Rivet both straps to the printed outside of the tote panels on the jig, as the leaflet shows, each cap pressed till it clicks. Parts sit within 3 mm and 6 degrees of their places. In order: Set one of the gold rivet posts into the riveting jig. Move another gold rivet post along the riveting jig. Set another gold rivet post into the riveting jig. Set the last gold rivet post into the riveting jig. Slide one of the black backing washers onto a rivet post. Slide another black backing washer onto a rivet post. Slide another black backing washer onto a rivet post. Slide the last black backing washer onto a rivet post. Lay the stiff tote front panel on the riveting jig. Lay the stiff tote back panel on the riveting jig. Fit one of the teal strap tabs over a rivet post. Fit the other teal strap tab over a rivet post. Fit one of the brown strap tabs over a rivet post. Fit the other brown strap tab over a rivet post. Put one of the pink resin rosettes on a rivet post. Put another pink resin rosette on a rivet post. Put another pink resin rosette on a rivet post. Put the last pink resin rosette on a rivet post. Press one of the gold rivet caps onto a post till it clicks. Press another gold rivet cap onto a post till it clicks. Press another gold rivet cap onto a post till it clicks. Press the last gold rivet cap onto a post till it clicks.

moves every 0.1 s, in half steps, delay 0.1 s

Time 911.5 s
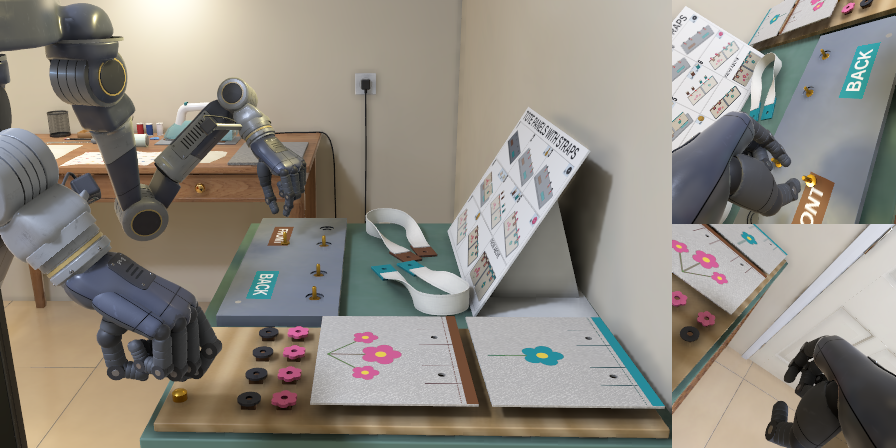C517 R457585401500600500600500495013t517527606i518566608m506543574r490540566l478539560e389594423 L473596579504600498427504568008t515470624i515438625m506457573r490460565l479461559e401599592

L500520500
L498504499500500500500
hold
hold
L499514502
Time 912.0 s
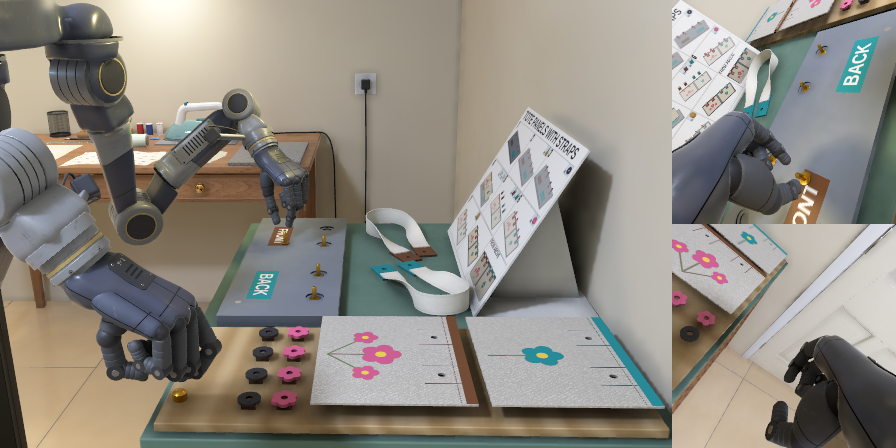C517 R457585401500600500600500495013t517527606i518566608m506543574r490540566l478539560e389594423 L473600579504600496427505568009t515471625i516436626m506457574r490460566l479461560e399601589

L500528500
L500530500
L500526500
L500514500
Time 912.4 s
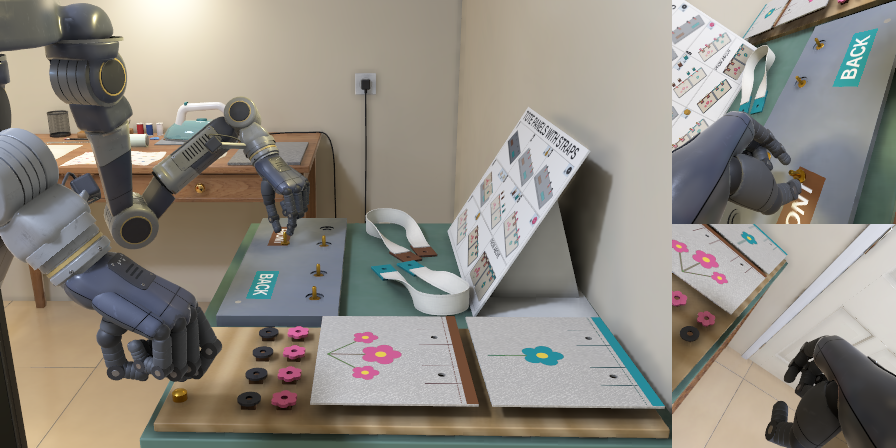C517 R457585401500600500600500495013t517527606i518566608m506543574r490540566l478539560e389594423 L473605579504600496427505568009t515471625i516436626m506457574r490460566l479461560e397602585

hold
L497500501
Lt500493500i500506500
hold
Lt500494500i501506500
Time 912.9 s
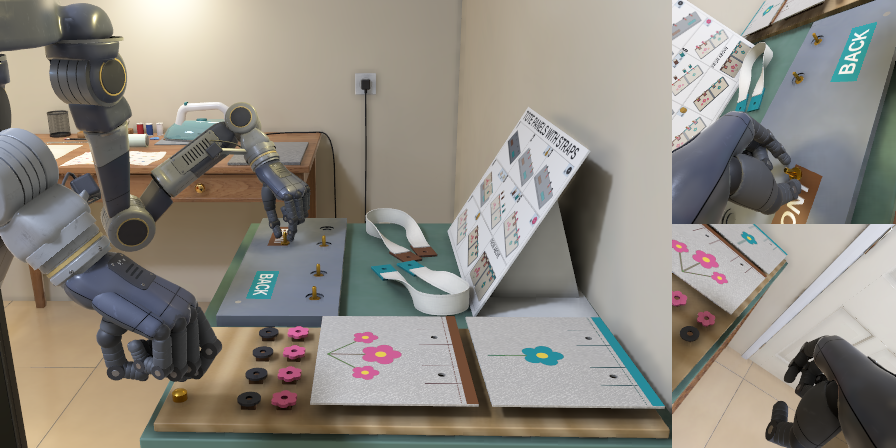C517 R457585401500600500600500495013t517527606i518566608m506543574r490540566l478539560e389594423 L474607579504600497427505568009t515471625i516436626m506457574r490460566l479461560e396602584

Lt500494500i501506500
Lt500495500i501506500
Lt500497499i501506499
Lt500495498i501506498
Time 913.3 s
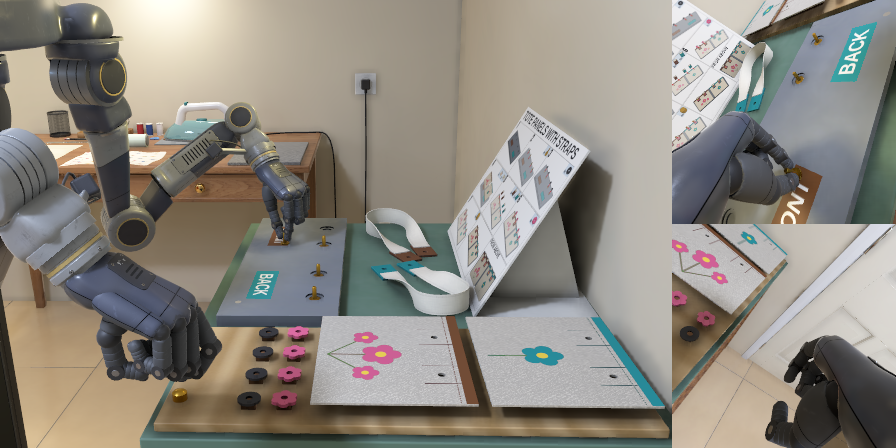C517 R457585401500600500600500495013t517527606i518566608m506543574r490540566l478539560e389594423 L474607579504600497427505568000t515463625i516444627m506457574r490460566l479461560e396602584

Lt500490496i501510496m500500497r500500497l500500498
Lt501486495i501511495l501500497
Lm500500497r500500497
Lt502488496m500500497r500500497l501499497
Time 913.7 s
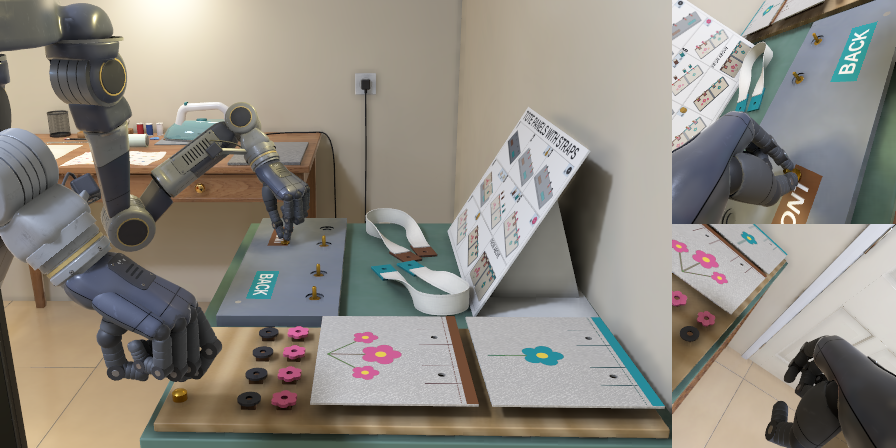C517 R457585401500600500600500495013t517527606i518566608m506543574r490540566l478539560e389594423 L474607579504600497427505568000t515462624i516445626m506456572r490460564l479461558e396602584

Lt501493497i501508497m500500497r500500497
Lt501496499i501505499m500500497r500500497l500500498
Lm500500497r500499498l500500498
Li501505498l500499499
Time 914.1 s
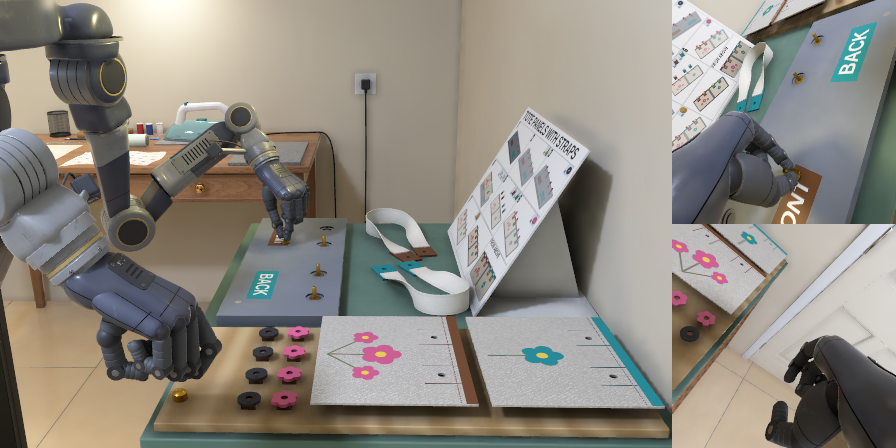C517 R457585401500600500600500495013t517527606i518566608m506543574r490540566l478539560e389594423 L474607579504600497427505568000t515462624i516445626m506456568r490460560l479460555e396602584

L499488502t501494498
L500470504
L513462520
L534468544e534474566
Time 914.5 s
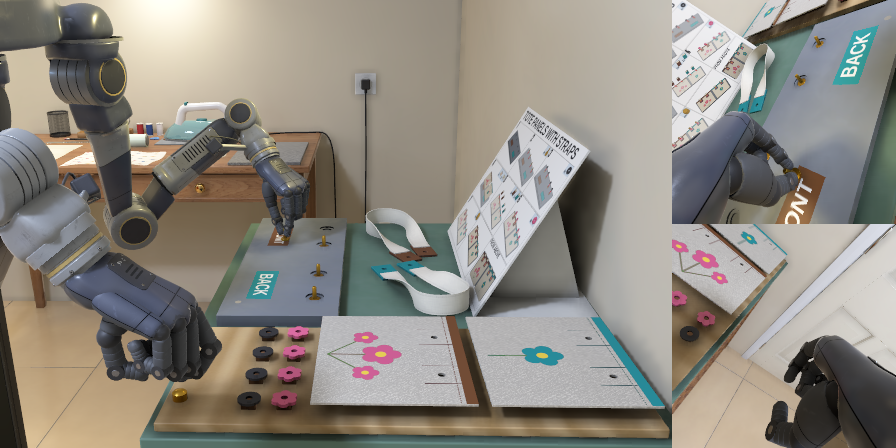C517 R457585401500600500600500495013t517527606i518566608m506543574r490540566l478539560e389594423 L474604579504600497427505568000t515462624i516444625m506456566r490459559l479459554e398601586

L550480561
L556490568i501506498m500500501
L556498566t501493498i501508498m500499500
L556504563t501492498i501509497m500499499r499499499l500500499
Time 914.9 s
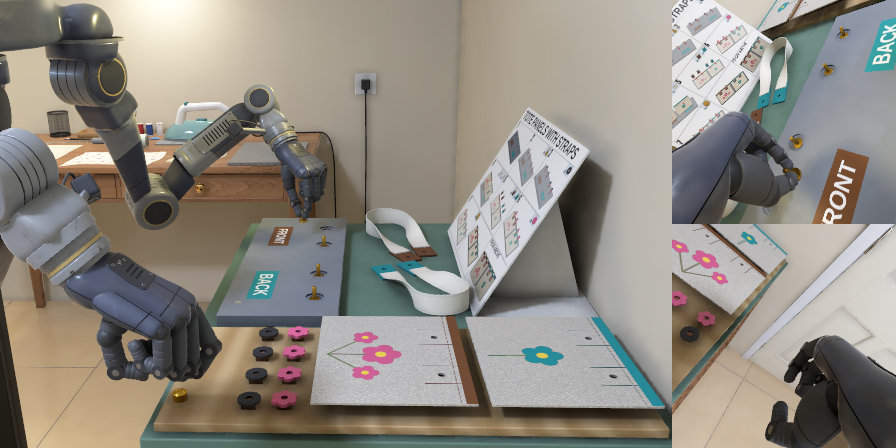C517 R457585401500600500600500496013t517527606i518566608m506543574r490540566l478539560e389594423 L484599591503600496427505568000t515462624i516444625m506456566r490459559l479459554e406595600

L545512549t501491497i501510496m500499498r499499498l500500498
L526522529t502490497i502511496m500500497
L510520512t502488496r500499498l500499499
Lt502490497i502509497m500500498l500499499
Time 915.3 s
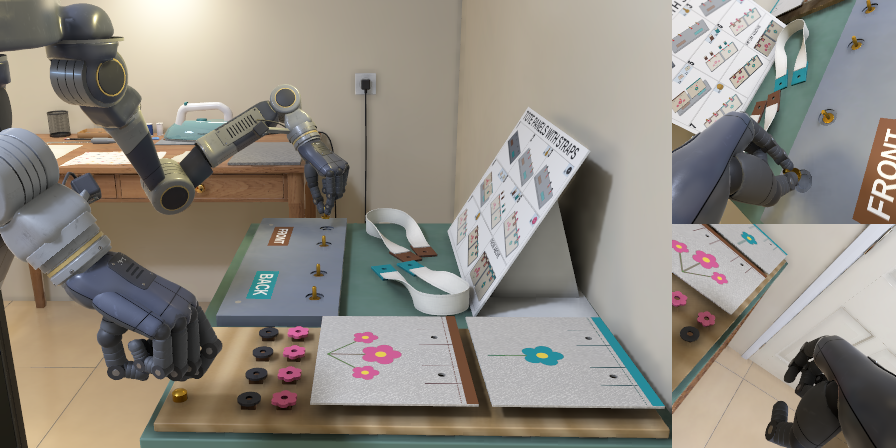C517 R457585401500600500600500495013t517527606i518566608m506543574r490540566l478539560e389594423 L494602602503600496427505568000t515462624i516445625m506455565r490458558l478459552e412590606

L497502501t501494498i501506498
L497500501t501495499i500505499m500500501r500500501l501501501
Li500505498m500501503
Lr500501502l501501502
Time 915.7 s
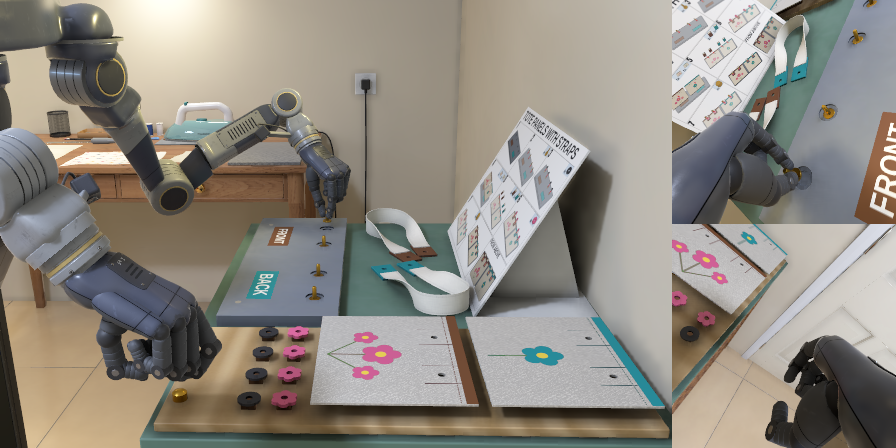C517 R457585401500600500600500495013t517527606i518566608m506543574r490540566l478539560e389594423 L494604603504600496427505568000t515462624i516445626m506455563r490457557l478458551e411590606

Lm500500502
L496496498
hold
hold
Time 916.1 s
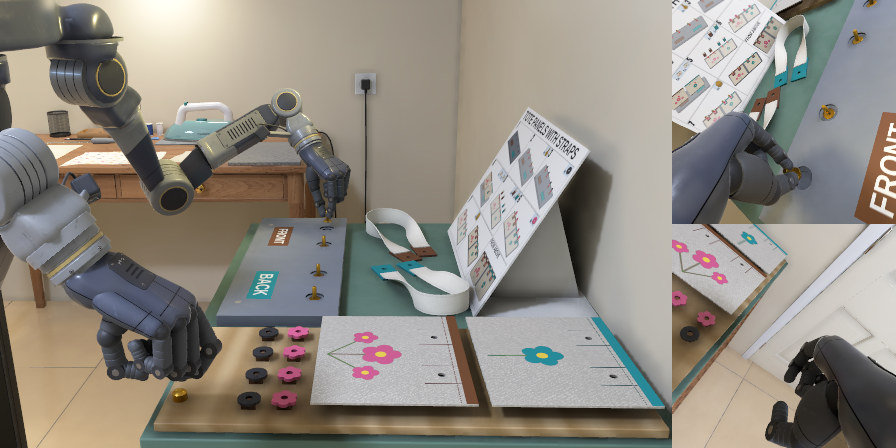C517 R457585401500600500600500495013t517527606i518566608m506543574r490540566l478539560e389594423 L494603602504600497427505568000t516462625i516445625m507456566r490458559l479459553e411590606

hold
L496508498
L493516496
L494518499
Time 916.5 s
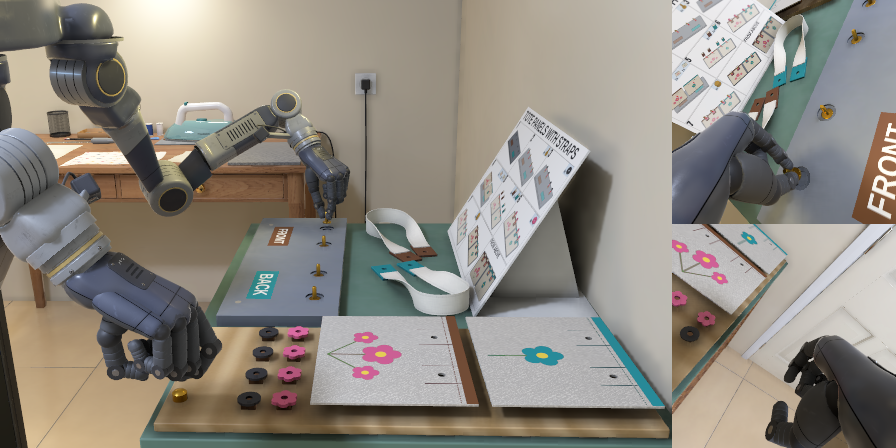C517 R457585401500600500600500495013t517527606i518566608m506543574r490540566l478539560e389594423 L494604602504600497427505568000t516462625i516445625m507456566r490458559l479459553e411591605

L496514500
L498512499
L500508500
L501504503
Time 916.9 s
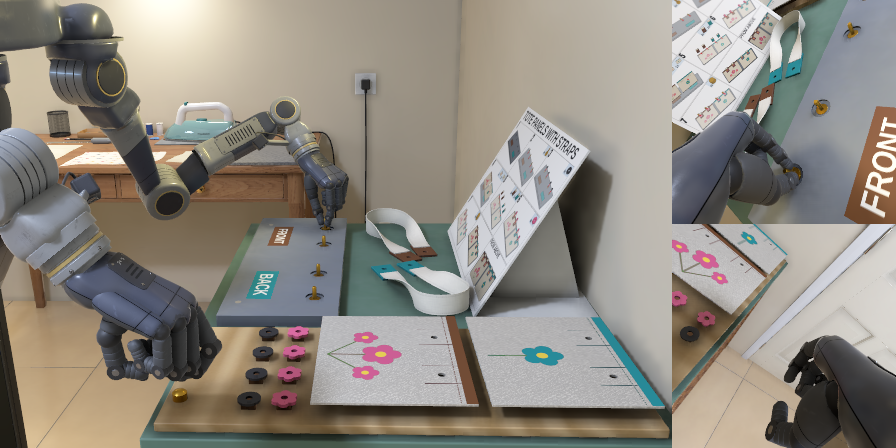C517 R457585401500600500600500495013t517527606i518566608m506543574r490540566l478539560e389594423 L493608602504600497427505568000t516462625i516445625m507456566r490458559l479459553e410592604

L503502504
L504500506
L502500505t500496499i501504499
L501500503t500499500i500501500
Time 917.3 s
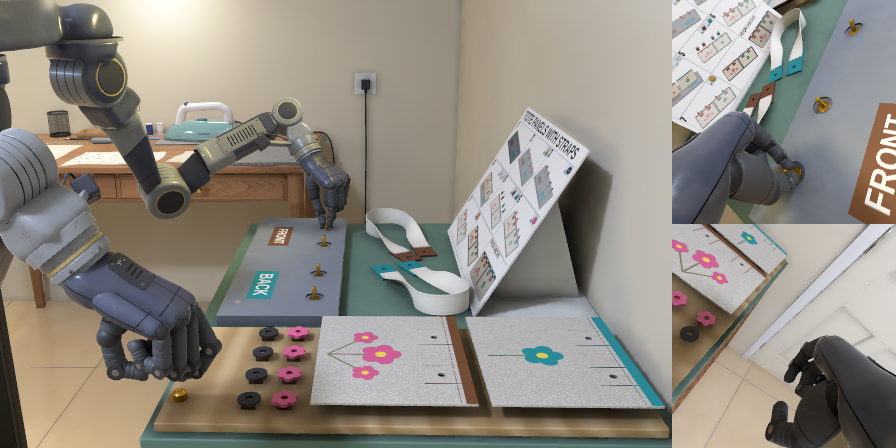C517 R457585401500600500600500495013t517527606i518566608m506543574r490540566l478539560e389594423 L494608603504600497427505568000t516462625i516444625m507456566r490458559l479459553e410592604

L499498502t500501500i500499500
Lt500502500i500498500
Lt500503500i500497500
Lt500504500i499496500
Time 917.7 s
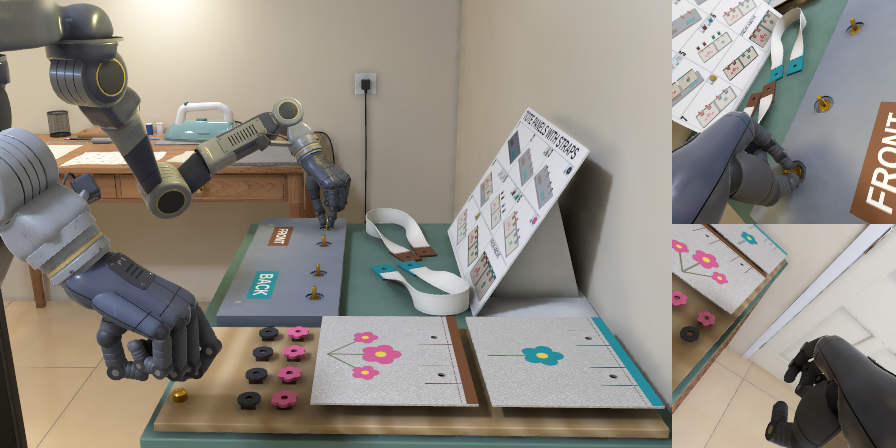C517 R457585401500600500600500495013t517527606i518566608m506543574r490540566l478539560e389594423 L494608603504600497427505568000t516464625i516443626m507456566r490458559l479459553e410591604

Lt500507500i499494500m500501503r500501503l500501502
Lm500501505r500501505l501502503
Lm500500505
Lm500500504r500500504l500501502
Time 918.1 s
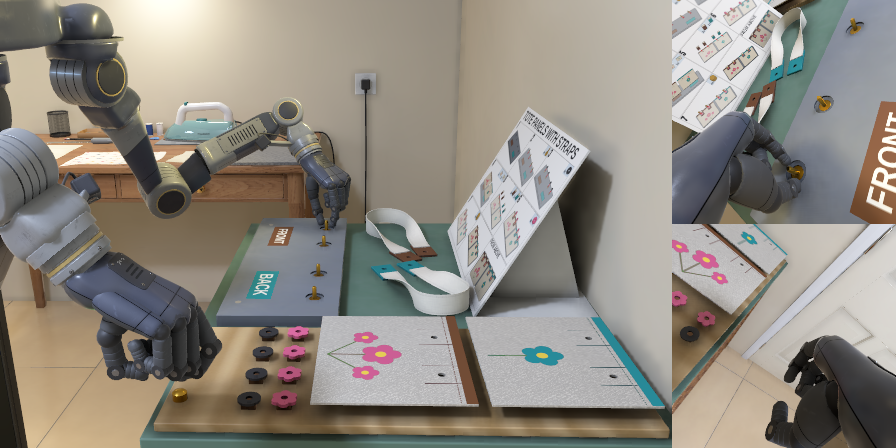C517 R457585401500600500600500495013t517527606i518566608m506543574r490540566l478539560e389594423 L494608603504600497427505568008t516470625i515437626m507457569r490459562l479461555e410591604

Lr500500502l500500502
Lm500500502r500500502
Ll500500502
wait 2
R503502513500492500500t499496500i499504500 L497472501l500499501
R510504525500482500500 L495444502500498500500
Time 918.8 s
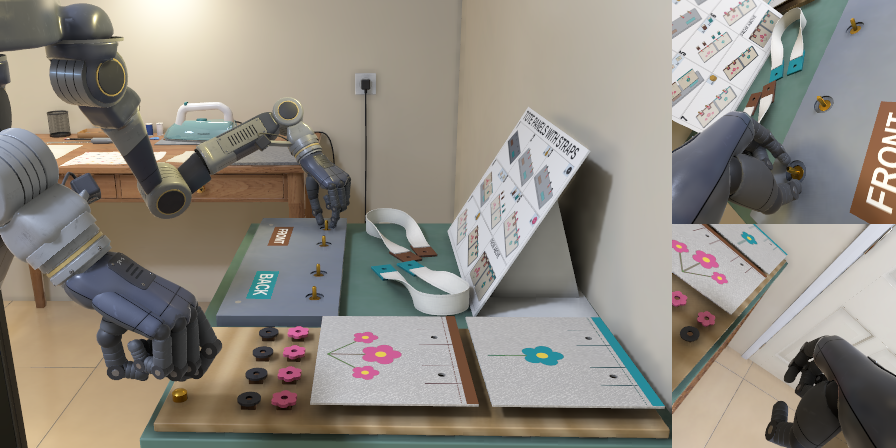C517 R457585401500600500600500495013t517527606i518566608m506543574r490540566l478539560e389594423 L494608603504600497427505568010t516471625i515436626m507456574r490459566l478462559e410591604

R516506539500474500500 L487422509500492500500e511478528
R519508547500468500500t500499500 L476410517499484502500e506476532
R520508550500464500500 L462424523499476502500
R520510550501464498500 L453450528501468503500
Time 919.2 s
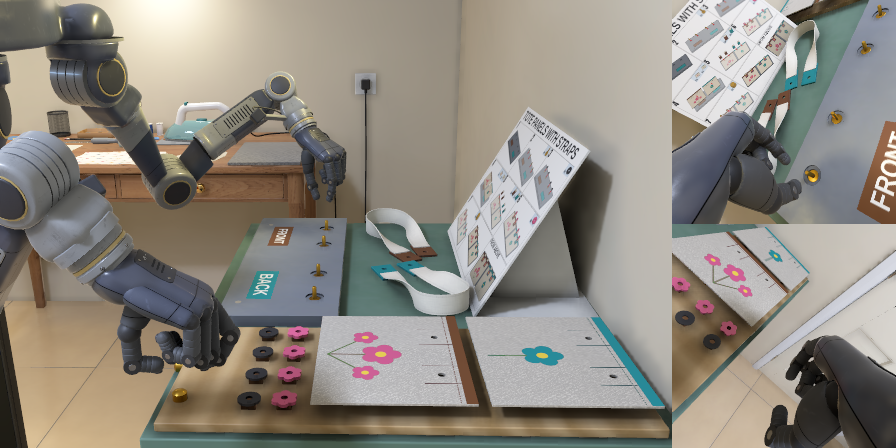C517 R460587409500600500599500515018t517524606i517570608m506543574r490540566l478539560e391594423 L491592605504600497423505563010t516471625i515436626m507456574r490459566l478461560e412587610

R520510550501464498500 L452474530501464503500
R520510550500464500500 L452490530501464503500
R522510549500466500500 L453498528501464503500
R522510549502466501500 L453500528501464503500
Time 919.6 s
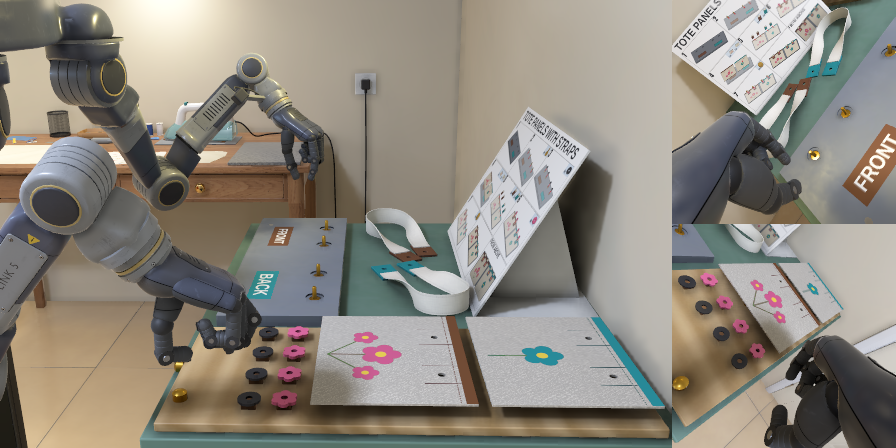C517 R465589420500600499591500542018t517524606i517570608m506543574r490540566l478539560e394594423 L481585612503600498409503541010t516471625i515436626m507456574r490459566l478461560e407589609

R520514550502464501500e514494494 L453500528500464504500
R520524550501466498500e509498500 L455498527501466503500
R519546543501470498500 L462498522503474504500
R513564536501474498500 L472500515501482503500
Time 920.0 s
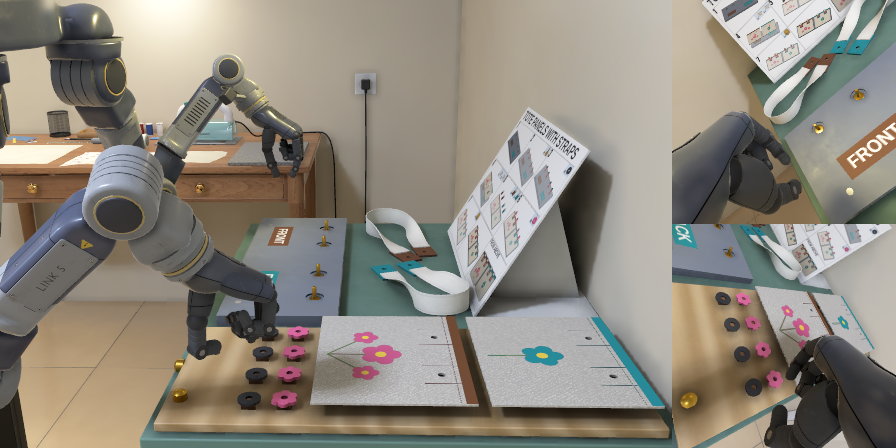C517 R469592430499600500578501562018t517524606i517570608m506543574r490540566l478539560e397593423 L472585617501600499401502517010t516471625i515436626m507456574r490459566l478461560e401593605

R505562521500486500500 L487500509500490500500
R501548507500496500500
R498526499 L498498499
hold
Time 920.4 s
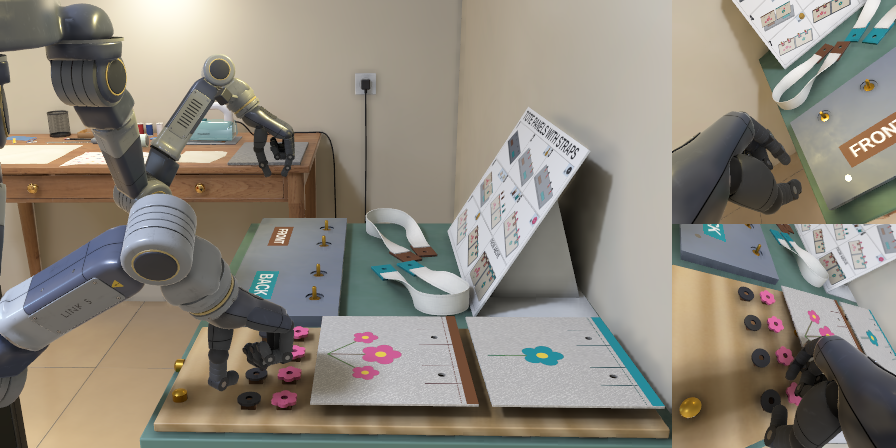C517 R472605437499600500568500573018t517524606i517570608m506543574r490540566l478539560e395596429 L467585620501600500400501505010t516471625i515436626m507456574r490459566l478461560e399594604

R498500499
hold
R498500499
R498510499
R499520497
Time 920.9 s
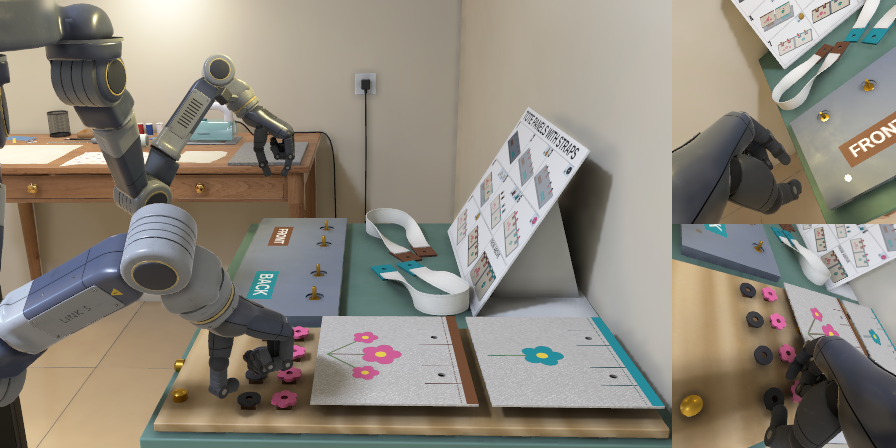C517 R472607437500600500568500573018t517524606i517570608m506543574r490540566l478539560e395597429 L467585620501600500400501505010t516471625i515436626m507456574r490459566l478461560e399594604

R499524497
R498520499
R497512501
hold
